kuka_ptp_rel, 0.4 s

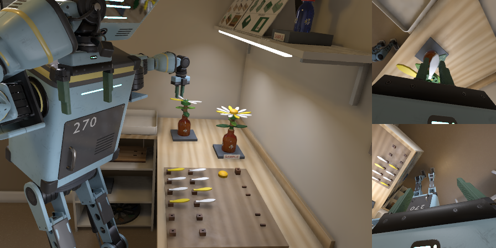R joints 129 46 -65 118 128 -116 85, 303 -206 519, 0 0 -100, 0 -100 0, 110. L joints 108 130 -91 62 87 -91 91, -80 820 246, -1 -1 -100, 35 94 -1, 26. Torso joints 483. Base. Camera 816 -643 733, -46 81 -36, 85 52 7

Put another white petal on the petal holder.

L: PTP_REL {A1 -3.37, A2 0.86, A3 5.14, A4 2.91, A5 0.93, A6 -3.40, A7 2.00}
